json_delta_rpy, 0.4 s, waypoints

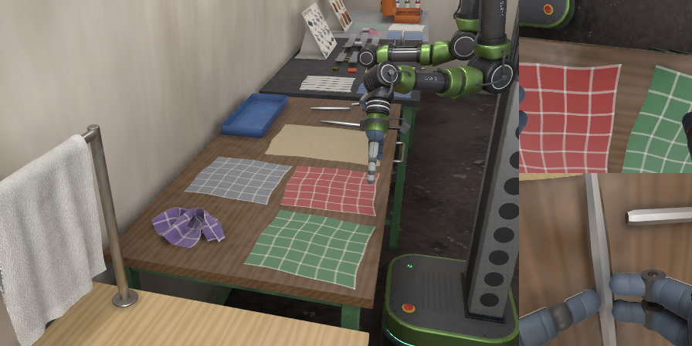R 364 -256 882, 18 -1 -98, 98 -5 18, 6, tips 0 -12 128, 12 11 130, -12 11 130. L 310 439 983, 0 0 -100, 0 100 0, 126, tips 0 75 145, 12 -74 147, -12 -74 147. Base. Camera 252 1702 1585, 26 -86 -45, -96 -28 -3

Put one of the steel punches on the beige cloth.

{"right": {"position": {"x": 53.0, "y": 143.0, "z": -0.5}, "rotation": {"roll": 0.3, "pitch": -1.3, "yaw": 1.2}, "grip": 0.00, "thumb": {"thumb_x": 0.0, "thumb_y": 5.0, "thumb_z": -2.9}, "index": {"index_x": 0.0, "index_y": -6.5, "index_z": -3.6}, "middle": {"middle_x": 0.0, "middle_y": -5.4, "middle_z": -2.9}}, "left": {"position": {"x": 0.0, "y": -0.1, "z": 0.0}, "rotation": {"roll": -0.1, "pitch": 0.0, "yaw": 0.0}}, "base": {"forward": 0.1, "left": 0.2, "turn_left": 0.0}}
